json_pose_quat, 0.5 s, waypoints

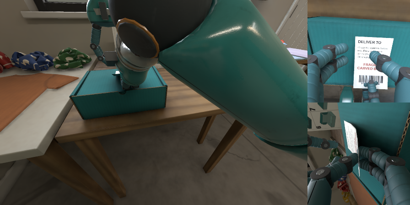R 486 -4 116, 82 17 -54, -55 -1 -83, 0, tips 0 -7 145, 12 5 146, -12 6 145. L 571 29 133, -1 1 -100, 1 -100 -1, 34, tips 0 26 146, 12 -25 147, -12 -25 147. Base. Head -12 38. Camera 189 -18 236, 77 -16 -61, -21 -98 0
{"right": {"position": [0.486, -0.004, 0.116], "rotation": [0.386, -0.653, 0.588, -0.281], "gripper": 0.000, "thumb": [0.000, -0.007, 0.145], "index": [0.012, 0.005, 0.146], "middle": [-0.012, 0.006, 0.145]}, "left": {"position": [0.571, 0.029, 0.133], "rotation": [0.005, -1.000, -0.007, 0.004], "gripper": 0.034, "thumb": [0.000, 0.026, 0.146], "index": [0.012, -0.025, 0.147], "middle": [-0.012, -0.025, 0.147]}, "base": [0.000, 0.000, 0.000], "head": [-0.210, 0.662]}

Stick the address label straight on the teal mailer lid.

{"right": {"position": [0.486, -0.003, 0.115], "rotation": [0.391, -0.650, 0.586, -0.285], "thumb": [0.000, 0.005, 0.139], "index": [0.012, -0.003, 0.142], "middle": [-0.012, -0.004, 0.141]}, "left": {"position": [0.570, -0.001, 0.107], "rotation": [0.004, -1.000, -0.006, 0.004], "thumb": [0.000, 0.027, 0.146]}, "head": [-0.217, 0.649]}
